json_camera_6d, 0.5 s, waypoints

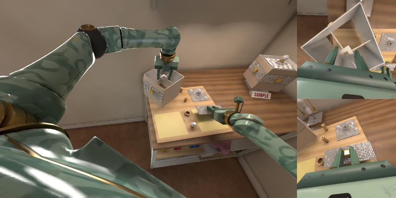R 355 51 608, -10 -24 97, 99 -4 10, 21. L 85 -121 605, -1 58 82, 100 7 -4, 50. Base. Camera 571, 0 -63 -77
{"right": {"position": [0.355, 0.051, 0.608], "rotation": [-0.012, -0.971, -0.241, 0.995, -0.036, 0.096], "gripper": 0.021}, "left": {"position": [0.085, -0.121, 0.605], "rotation": [0.078, -0.812, 0.578, 0.997, 0.070, -0.035], "gripper": 0.050}, "base": [0.000, 0.000, 0.000]}

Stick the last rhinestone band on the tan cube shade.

{"right": {"position": [0.312, 0.026, 0.592], "rotation": [0.540, -0.840, -0.053, 0.840, 0.535, 0.086], "gripper": 0.000}, "left": {"position": [0.085, -0.122, 0.604], "rotation": [0.078, -0.813, 0.577, 0.997, 0.071, -0.035], "gripper": 0.040}, "base": [0.000, 0.000, 0.000]}
